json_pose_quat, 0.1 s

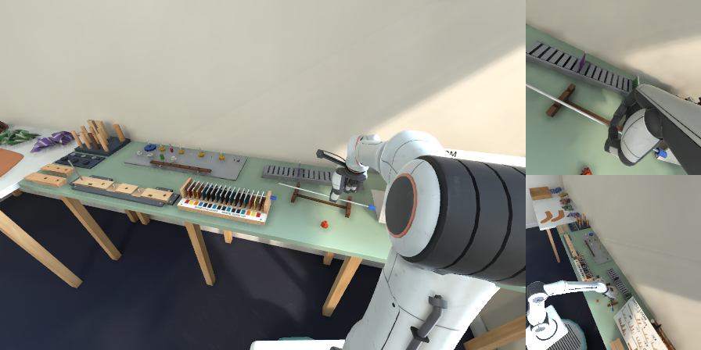R 609 -125 58, -14 18 -97, 88 -43 -21, 0, tips 25 55 154, 27 75 156, 9 62 96, -14 59 85, -30 57 77. Camera 28 155 643, 78 -1 -62, -1 -100 0
{"arm": {"position": [0.609, -0.125, 0.058], "rotation": [0.114, -0.846, -0.521, 0.015], "gripper": 0.000, "thumb": [0.025, 0.055, 0.154], "index": [0.027, 0.075, 0.156], "middle": [0.009, 0.062, 0.096], "ring": [-0.014, 0.059, 0.085], "little": [-0.030, 0.057, 0.077]}}

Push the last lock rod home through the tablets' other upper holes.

{"arm": {"position": [0.608, -0.125, 0.101], "rotation": [0.115, -0.845, -0.522, 0.016], "thumb": [0.025, 0.060, 0.152], "index": [0.028, 0.070, 0.153], "middle": [0.009, 0.062, 0.094], "ring": [-0.014, 0.060, 0.083], "little": [-0.030, 0.058, 0.076]}}
